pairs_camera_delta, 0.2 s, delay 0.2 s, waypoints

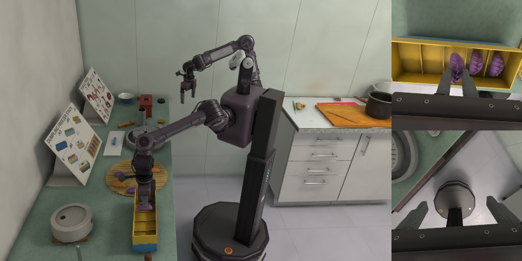R -49 -200 1978, -6 87 50, 54 -39 75, 110. L -212 302 1309, -6 86 50, -12 -51 85, 18. Base. Camera 1055, 6 -87 -50

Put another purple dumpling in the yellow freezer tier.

R: position x=+0 y=+0 z=+0 rotation rx=+0.0 ry=+0.0 rz=+0.1 | L: position x=+1 y=+3 z=-2 rotation rx=-0.3 ry=+0.0 rz=+0.0 grip=-1 | base forward=+0 left=+0 turn_left=+0.0
